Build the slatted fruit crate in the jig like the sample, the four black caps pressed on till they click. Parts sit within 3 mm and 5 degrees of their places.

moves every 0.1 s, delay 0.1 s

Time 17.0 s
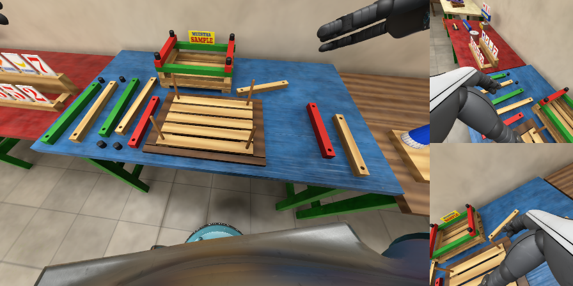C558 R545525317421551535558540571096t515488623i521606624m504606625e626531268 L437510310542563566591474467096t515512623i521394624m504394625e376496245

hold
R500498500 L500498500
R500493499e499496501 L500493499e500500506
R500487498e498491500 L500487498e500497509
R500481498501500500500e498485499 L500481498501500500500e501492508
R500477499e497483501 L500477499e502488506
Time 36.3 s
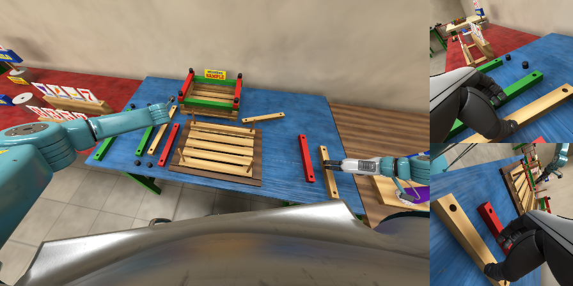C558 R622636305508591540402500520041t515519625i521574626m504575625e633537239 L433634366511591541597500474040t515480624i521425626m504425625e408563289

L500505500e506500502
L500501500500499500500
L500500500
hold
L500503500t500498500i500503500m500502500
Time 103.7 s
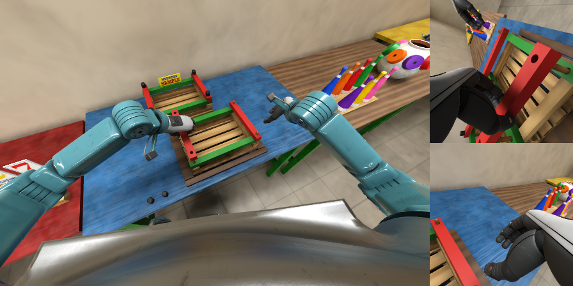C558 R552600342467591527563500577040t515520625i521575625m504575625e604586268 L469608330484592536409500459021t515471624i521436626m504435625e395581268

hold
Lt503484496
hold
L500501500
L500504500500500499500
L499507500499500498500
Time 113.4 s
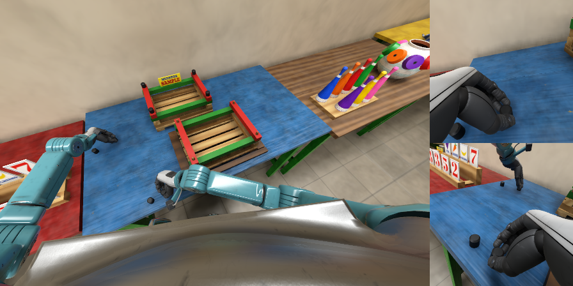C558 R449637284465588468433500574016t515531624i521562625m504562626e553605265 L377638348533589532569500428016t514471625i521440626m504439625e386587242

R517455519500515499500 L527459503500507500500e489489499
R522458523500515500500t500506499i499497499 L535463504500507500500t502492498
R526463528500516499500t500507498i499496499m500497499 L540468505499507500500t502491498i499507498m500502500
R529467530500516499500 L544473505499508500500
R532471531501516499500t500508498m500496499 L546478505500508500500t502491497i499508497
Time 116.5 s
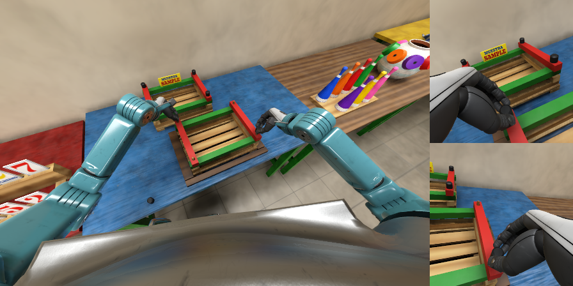C558 R543610336459590511526500596015t515531624i521562625m504561626e605589257 L457610354539590519542501409015t515471625i521441626m504440625e410593265

R500509500 L501509500
R500509500t500506499i500497499m500497499 L500510500t502493498i499506498
R500506500t500502500i500499500m500499500 L500507500t500498500i500502500m500500499
R500502500t500499500i500501500m500501500 Lt500501500i500499500m500499500
Ri500502500m500502500 Li500499500m500498500
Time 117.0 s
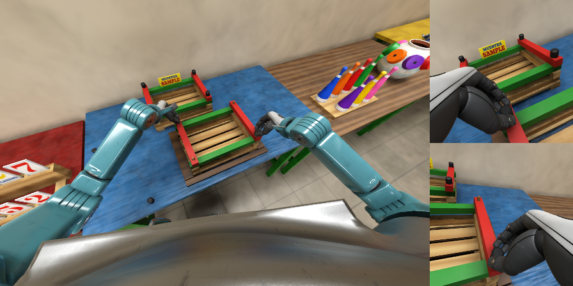C558 R543614336459590511526500596018t515530625i521563625m504562626e605590255 L458614354539590519542500409018t515472625i521439626m504439625e411594263

Rt500498500i500502500m500502500 Lt500502500i500498500m500497501
Rt500498500i500503500m500503500 Lt500502500i500498500
Rt500495500i500505500m500507500 Lt500505499i500493499m500494500
Rt500495500i500505500 Li500491500m500493500
Ri500504500 Lt500502500i500493500
Li500497500
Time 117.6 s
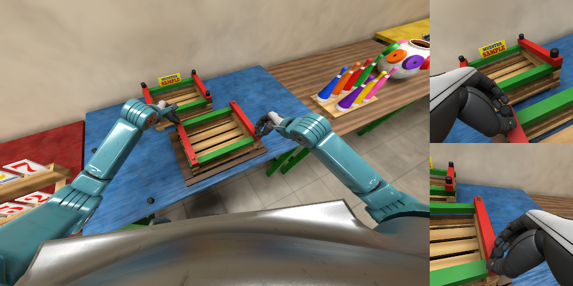C558 R543614336459591511526500596029t515525625i521568625m504569626e605590255 L458614354539590519542500409030t515477624i521431626m504432626e411594263

hold
R500493501 L499492501
R500483502 L499482502
R502484508 L496484508
R504492515500500501500 L493494514
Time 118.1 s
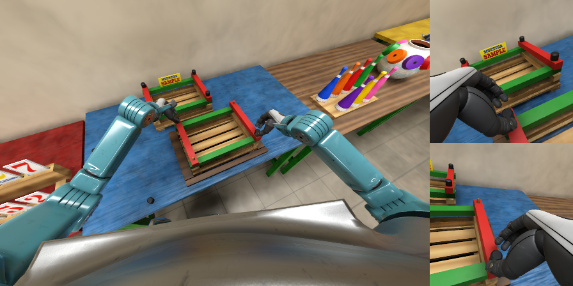C558 R543609337459590512526500596031t515524625i521570625m504570626e605589258 L457609355539590519542501409031t515477625i521430626m504430626e411592266

R504502515 L493503513
R503508508e502498502 L496509506
R501511502 L499512501
R500513500 L500515499
R499517500 L501518500
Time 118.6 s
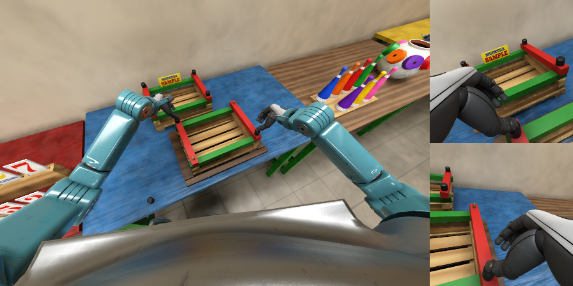C558 R544610342458590512526499596031t517524625i521570625m504570626e605588260 L455610359540590519542501409031t517477625i521430626m504430626e411591268

R499520501499500499500t497500500 L501522501t497499500
R499521501t495499500 L501524501
Lt495499500
R498515503t492498500 L502518502t493500500e500502498
R498508503t491498501 L503511503
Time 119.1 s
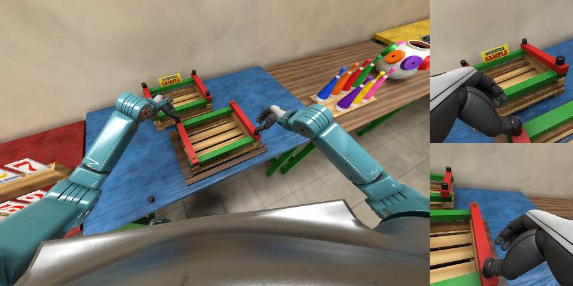C558 R545611343457590512526500597030t520525623i521570625m504570626e606588261 L455611360541589519542500409031t520476624i521430626m504430626e410591268

R497500500t490497501 L503502501t491500501
R497492496t490498501 L503493497
R497493490 L505493491t493500500
R496499484t498499500 L508498485t498500500
R496510487t504501500 L507509487t503500500
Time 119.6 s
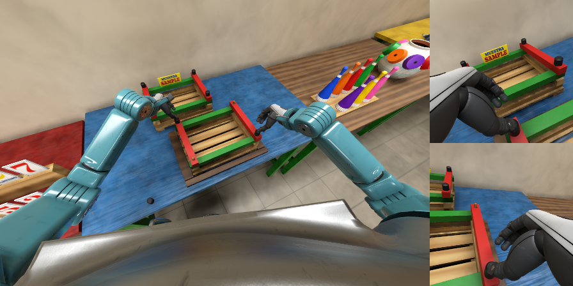C558 R543609338458590511526500596032t510522625i521570625m504570626e606588258 L456609356540590519542500409031t511476625i521430626m504430626e410592266

R498516495t505501500 L503516495t504500500
R500514500t504501500 L500514500
L500507500
Lt501501500
Rt501502500i500499500m500498500 Lt501498500i500502500m500502500
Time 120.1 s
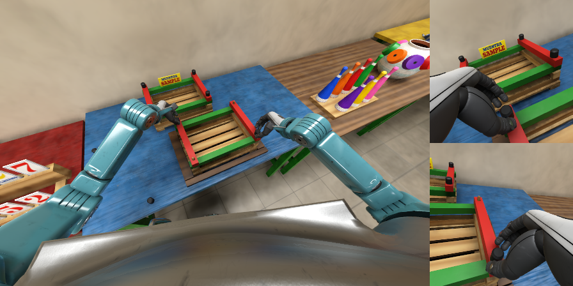C558 R543614336458590512526500596031t515523625i521570625m504570626e605590255 L458614354539590519542500409031t514476625i521430626m504430626e411594263

Rt501506500i500495500m500494500 Lt501494500i500506500m500506500
hold
Rt500506500i500495500m500494500 Lt500495500i500506500m500506500
Rt500505500i500495500m500494500 Lt500501500i500506500m500506500
Rt500502500i500495500m500494500 Lt500501500i500506500m500506500
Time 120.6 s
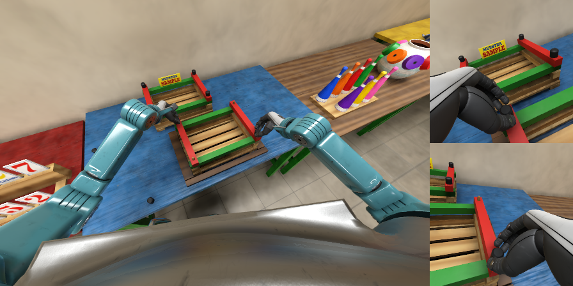C558 R543614336459590512526500596019t515529625i521564625m504563626e605590255 L458614354539590519542500409019t515471625i521437626m504437626e411594263

Rt500499499i500494500m500498499 Li500502500m500506500
Ri500496500 Lt500497499i500502499m500501499
Rt500505499i500499499m500497499 Lt500496499
R499499499 L500498499
R499496499 L500496500
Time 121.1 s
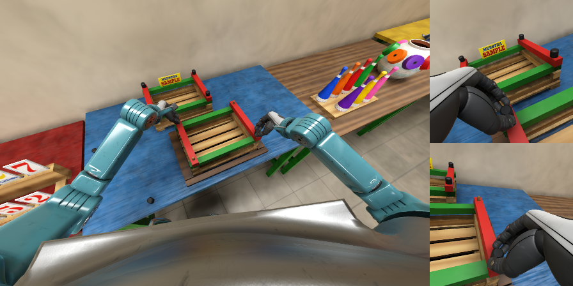C558 R543614336459590512526500596016t515530625i521561625m504561626e605590255 L458614353539590519542500409017t515471624i522439626m504440626e411594263

L500496500
R500497500 L500497500
hold
Lt500498500m501502499
Rt501503499
R500498500t500502500i500499500m500499499 Lt500499500m500501500
R500497500t500499500i500501500m500501500 L500499500t500500499m499500500
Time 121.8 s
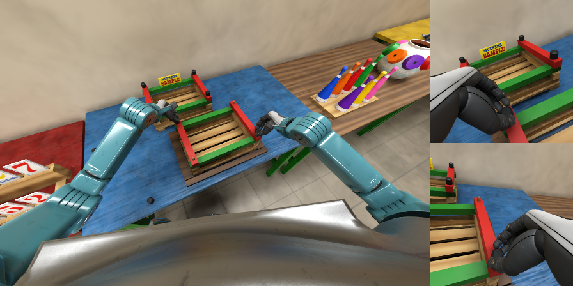C558 R543613336459590511526500596017t515530625i521561625m504561627e605590255 L458613354539590519542500409016t515471625i522441625m504440625e411593264

R500496500m500501500 L500498500t500501500i500499500m499499500
R500496500t500498500i500503500m500502500 L500497500t500502500i500497500m500498500
R499489500501498500500t500497500i500503500m500502500 L497491499500501501500t500503500i500496500m500497500
R499479500502496499500t500496500i500505500m500504500 L492484498499502502500t500507500i500491500m500491500
R492473502504491498500t500492500i500509500m500510499 L478487496497504506500t500508500i500490500m500490500
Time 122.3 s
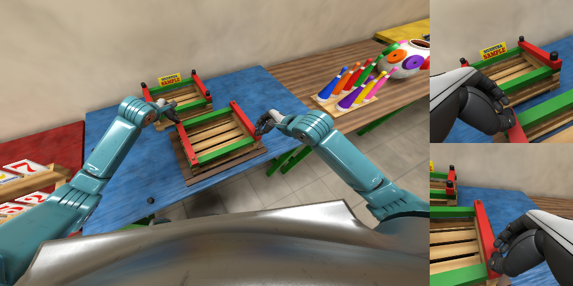C558 R542609336458590512525498597022t515527625i522564625m504564627e606588257 L457610353539590519542501409021t515473624i522437625m503437626e409592265

R482472505506486498500t500494499 L462496493496508510500t500505500
R473477507507483498500m500505499 L451503491495510512500m501496500e464483491
R466484508508483499500 L449506490495510512500e464482488
R461490508508483499500 L449508490496510512500
R459494508508482500500 L450510490496510513500
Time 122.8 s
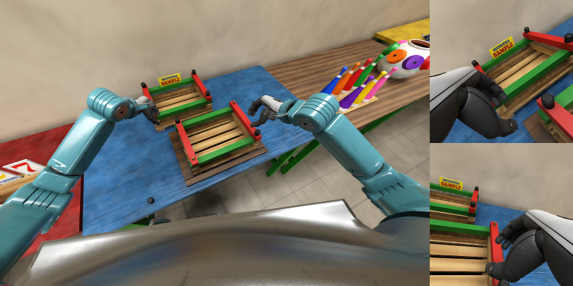C558 R530597340458590512498486599037t514521624i522572625m504573626e602587269 L434609349522597507527501404036t515479624i522428625m504427626e393584260

R456498506507482500500 L450510490497510513500
R454502505507482500500 L450511490497510513500
R451505503506482501500 L450512489498509513500
R448507500505482501500 L450513489498509513500
R446509497504483501500 L451513489499510514500
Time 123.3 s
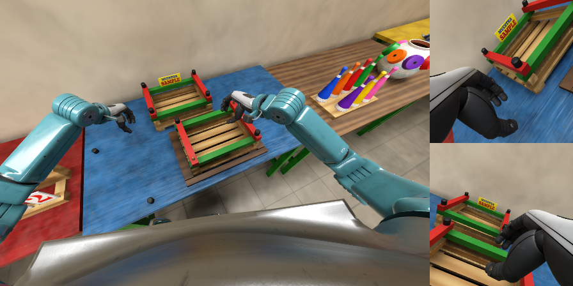C558 R505598343455589508465474590037t514521624i522572625m504573626e589590279 L406615343499600500509500400037t515479624i522428625m504427626e380576251

R447512494502485501500 L451514489499510514500
R448514490500487501500 L451515489500510513500
R449515487498488501500 L452515489500510513500
R451517483496489500500 L452517489501510514500
R453518479494491499500 L453519489502510513500
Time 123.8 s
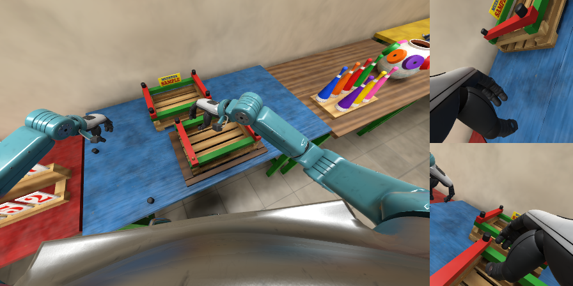C558 R476605338453588496443473578037t514521624i522572625m504573626e570592286 L379623338474597503490500400037t515479624i522428625m504427626e373569242

R455519475493493498500e466502505 L456521489502509512500
R458519471492494497500 L461522490502508512500
R462520467491495496500 L472521493502506509500
R466520463490495495500 L484517496501505506500
R470521459490496494500 L494511498500503504500
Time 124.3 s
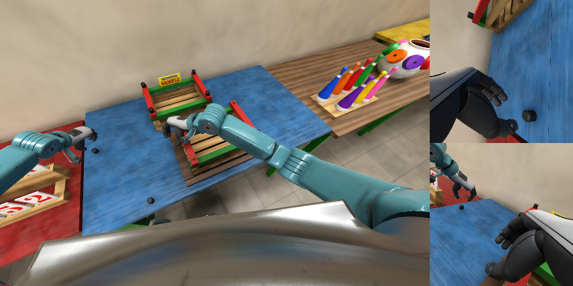C558 R453615322460589477433488573037t514521624i522572625m504573626e552593286 L358633334457589511475500403037t515479624i522428625m504427626e371568237

R474521457492497495500 L498504500
R479520454495498497500 L500500500
R483519451e490511479
R487518449e498509483
R491518448500500500500e501509484
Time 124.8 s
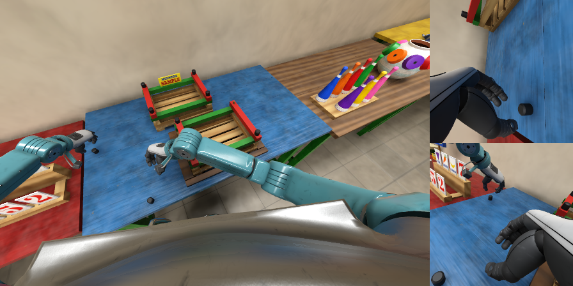C558 R441626297466588467429500571037t514521624i522572625m504573626e544598277 L357635334454588512474500404037t515479624i522428625m504427626e371568237

R496518452e503509486
R499515456e503509484
R501511467e503508485
R501509479
R501505490
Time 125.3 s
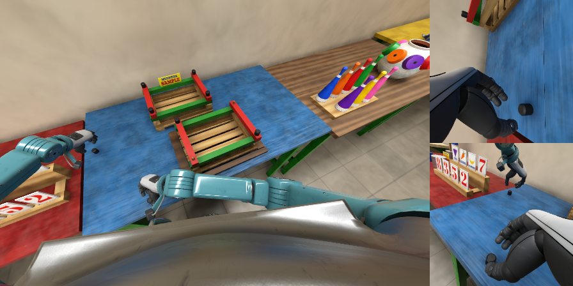C558 R439634275466588467430500571037t514521624i522572625m504573626e545602269 L357635334454588512474500403037t515479624i522428625m504427626e371568237

hold
hold
R500501500
hold
R498501502t501503500i500497500m500497499 L500504500t500496500i500502500m500503499
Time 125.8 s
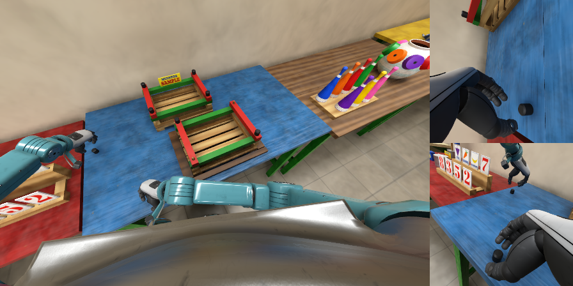C558 R439635273467588467429500571037t514521624i522572625m504573626e546603268 L357635334455588512474500403037t515479624i522428625m504427626e371568237

R493505507i499499500m500498499e494494511 L500514499t501495500m500502500
R489510511t500500501m500499500e490490518 L500523499501499499500t500499500i499500500m500501500
R490515510t500499500i499500500e491490517 L500524500t500499500i499500500
R493518506t500504500i500497500m500499500e493492512 L500519500500500500500t500495499i500503499m500502499
R497518503t500502500i501498500e496493510 L500510499t500497500i500502500m500504500
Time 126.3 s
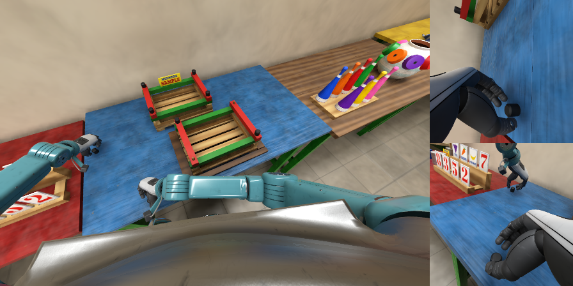C558 R435641277467588467429500571033t515523624i521570625m504571625e542599275 L357645333455589512474500403030t515475624i521430625m504429625e374573239

R500515501t500504500e498495508 L500503500500500501500t500496500i500503500m500505500
R500509500t500499500 Li500502501
Rt500504500i500496500m500495500 L500500500500500500500t500497500i500503500m500505500
Lt500497500i500504500m500505500
Rt500504500i500496500m500496500 L500500500t500497500i500505500m500505500
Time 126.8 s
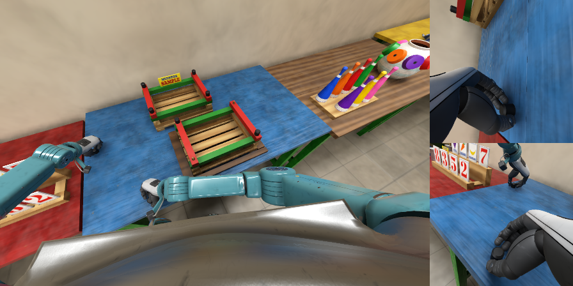C558 R435645277467588467429500571024t515527624i521566625m504567625e542597277 L357646334455588512474500403020t515470624i521434625m504437625e375574239

Rt500504500i500495500m500495500 Lt500497500m500505500
R501500500499500500500t500504500 Lt500502500i500504500m499500500
Ri500495500m500495500 Lt500498499i500501499m500501499
Rt500499500i500497500m501500500 Lt500493498i500502499m500502499
R500500500t500503499m500499499
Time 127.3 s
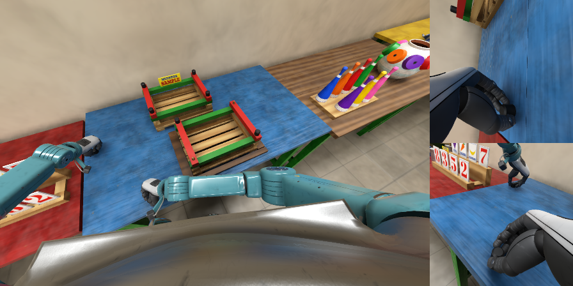C558 R435645277466588466429500571017t515529625i522561626m504562625e542597277 L357646334455588512474500403017t515470624i521438625m504439625e375574239

Rt501508498i499497499m500499499 Lt500495499
R500496500t501509497m500498499 L501496500
R501483501500501500500t501509498i499496498m500497499 L502485501
R504470505500504500500t500507498i500495498 L508473502
R511462513500507500500i500494498 L521467505
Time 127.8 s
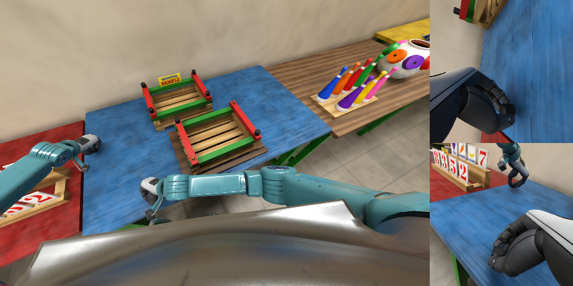C558 R436638278466588467431501573015t516532624i521562625m504562625e543597278 L359640334455588512474500403016t515469624i521437625m504439626e373571238

R518458522501509500500e514494515 L534467507
R524461529501509499500 L543471507e500499503
R528466533500509499500 L547475506500501500500e502501506
R530471536500510500500 L549479503500505500500
R531475538500510500500 L550481500500508500500
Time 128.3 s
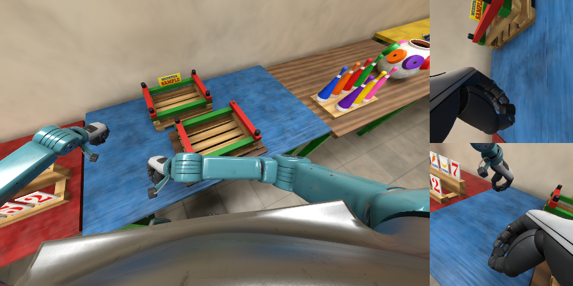C558 R449619294461588474445500583015t515531624i521561625m504562625e553593286 L381625337455588514471500404016t515469624i521437625m504439626e373571239

R532478539500509499500 L551484498500509499500
R532480540500509499500 L551485497499510499500
R533482541500510499500 L552486495499510499500
R534483541500510499500 L552487493500510499500
R534484541500510500500e525486510 L552489491500510500500
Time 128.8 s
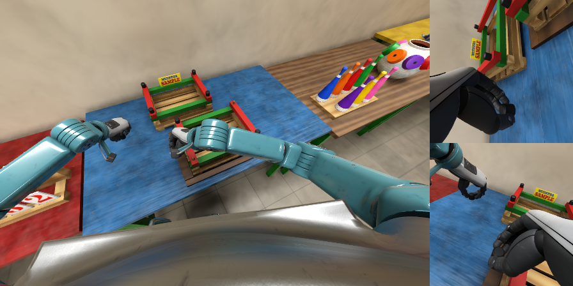C558 R467608315458589481461501592015t515531624i521561625m504562625e567587292 L409617334459589521455500411016t515469624i521437625m504439626e376575243

R534486541500510500500 L551489490500510500500
R534488542500510499500 L551490488499510499500
R534489542501509499500 L550490487499510499500
R535490542501509499500 L550491485500510499500
R535492542500510499500 L551492483500510499500
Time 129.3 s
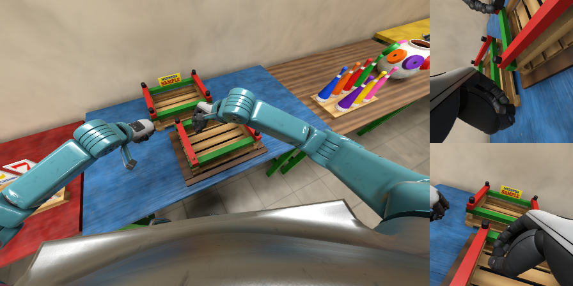C558 R486601338456589490478500597015t515531624i521561625m504562625e579580295 L437611327464589528439501421016t515469624i521437625m504439626e384581250

R535493542500510499500 L550493482499510500500
R534494542500509500500 L549493481499510500500
R535496543501507500500e515486504 L549494479500510499500
R535498544501504500500 L548495477499510499500
R535501543 L547496476499510499500
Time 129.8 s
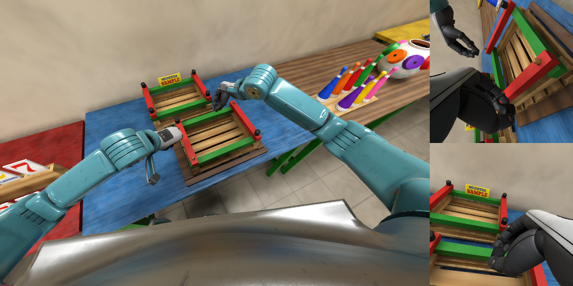C558 R505599361455589496491500600015t515531624i521561625m504562625e587574297 L463608316471589534425500433016t515469624i521437625m504439626e397589258

R535504543 L544498477500509500500
R535509542 L534504481499508500500
R531515538 L523506486499506499500
R521522527 L511504493
R511523514 L503501498e500499502
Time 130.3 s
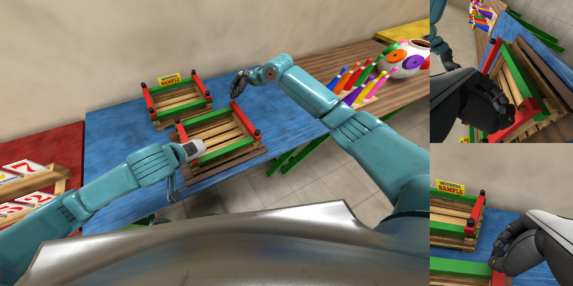C558 R521605381455589496491500600015t515531624i521561625m504562625e587570299 L479609307475590536418501443016t515469624i521437625m504439626e407594260

R504515505
hold
R500500500
Lt501496499m500503498
R500501500 L499502500
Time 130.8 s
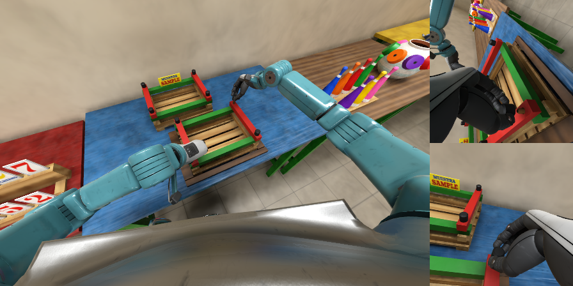C558 R523609382455589496491500600015t515531624i521561625m504562625e586571299 L479609307476590536418501443016t515469624i521437625m504439625e407594260

R499503499500500499500 L499505499501500501500
R498506498 L498508499
R498507499500500499500 L499508500
R499508500 L499508500
R500509500 L500510500
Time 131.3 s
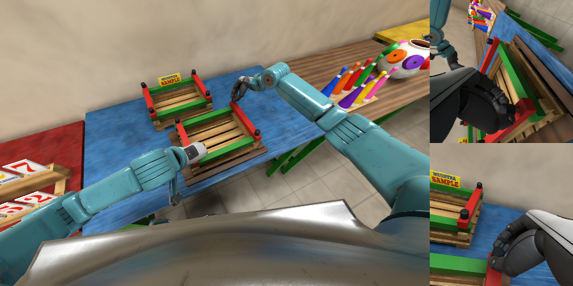C558 R522612382457590496491500600015t515531624i521561625m504562625e585572298 L479612307475589537418501443016t516469624i521437625m504439625e406594258

R500509499t500504499i500497499m500498499 L500510500t500497500m500501500
R500505500t500501500i500499500m500499500 L500505500500500501500t500499500i500501500
R500501500500500501500t500499500i500501500m500501500 Lt500501500i500499500m500499500
R500500500t500499500i500502500m500502500 L500500500501500500500t500502500i500498500m500499500
Rt500498500i500502500m500503500 Lt500502500i500497500m500498500
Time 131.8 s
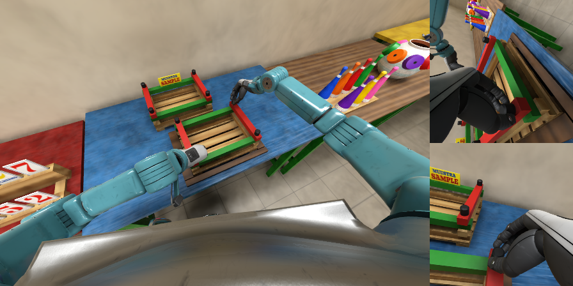C558 R522614382456590496491500600018t515530624i521562625m504563625e585573298 L479615307474589537418500443018t516471624i521436625m504438625e405595257

Rt500498500i500503500m500503500 L500500500500500500500t500503500i500497500m500497500
Rt500495500i500506500m500505500 Lt500504500i500496500m500493500
Ri500506500 Li500496500
Rm500503500 Lt499503500
R500498500 L500499500m500498500
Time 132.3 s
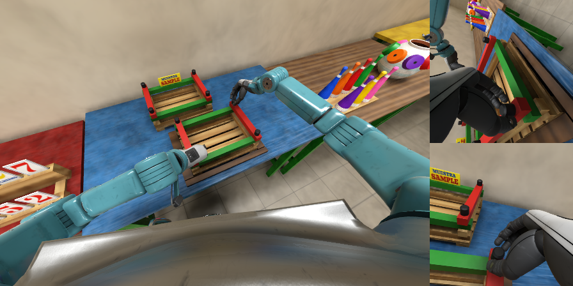C558 R522614382456590496491500600029t515525624i521569625m504569625e585573298 L479615307474589537418500443029t516475624i521431625m504431625e406595257

R500490502 L500491500
R500481504 L501482501
R500484511 L507482505
R500496518 L512489509
R500506515 L512499509
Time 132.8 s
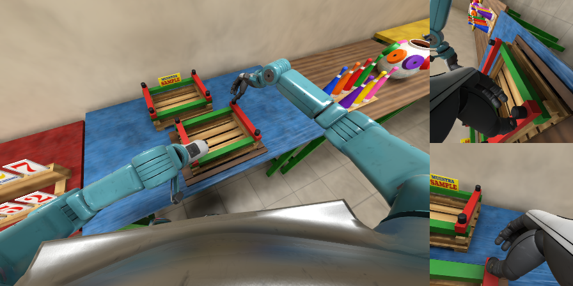C558 R522609386456590496491500600030t515524624i521570625m504569625e582570301 L481608309474589537418500443031t515476624i521430625m504430625e410594262

R500511506t500499500 L508508505
R500513500 L504511502
R501517499 L501512501
R500521499 L500514501
R499525499 L499517502t504499500
